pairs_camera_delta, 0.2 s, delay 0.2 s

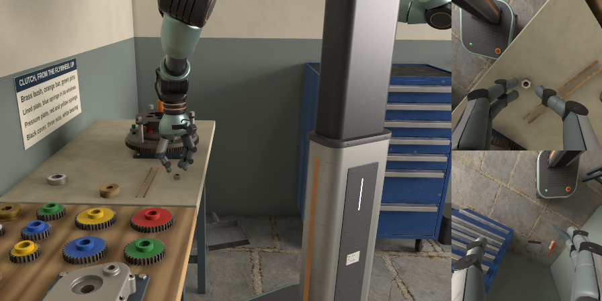R 418 -292 1562, -1 94 33, -88 15 -46, 126, tips 0 -75 146, 12 74 147, -12 74 147. L -135 40 1156, -1 95 32, -77 20 -61, 25, tips 0 22 146, 12 -21 147, -12 -20 146. Base. Camera 455, 1 -95 -32

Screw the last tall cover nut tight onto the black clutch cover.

R: position x=+0 y=+0 z=+0 thumb thumb_x=+0 thumb_y=+0 thumb_z=+0 index index_x=+0 index_y=+0 index_z=+0 middle middle_x=+0 middle_y=+0 middle_z=+0 | L: position x=+0 y=+2 z=+2 grip=-1 thumb thumb_x=+0 thumb_y=+0 thumb_z=+0 index index_x=+0 index_y=+0 index_z=+0 middle middle_x=+0 middle_y=+0 middle_z=+0 | base forward=+0 left=+0 turn_left=+0.0
